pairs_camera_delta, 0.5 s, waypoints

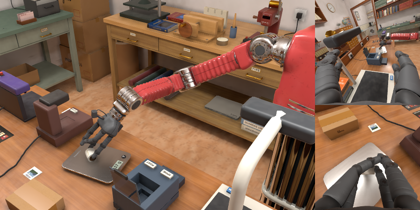R -250 158 1161, -63 77 13, -44 -49 76, 0, tips 18 25 138, 18 33 157, -18 24 158, -18 -25 158. L 397 58 717, -96 -3 27, 27 -23 93, 126, tips 18 74 147, 18 -74 147, -18 -74 147, -18 74 147. Camera 835, -1 -84 -54

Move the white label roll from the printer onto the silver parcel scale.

R: position x=+0 y=+0 z=+0 grip=+118 thumb thumb_x=+0 thumb_y=-92 thumb_z=+13 index index_x=+0 index_y=+42 index_z=-10 middle middle_x=+0 middle_y=+43 middle_z=-8 ring ring_x=+0 ring_y=-44 ring_z=-9 | L: position x=+0 y=+0 z=+0
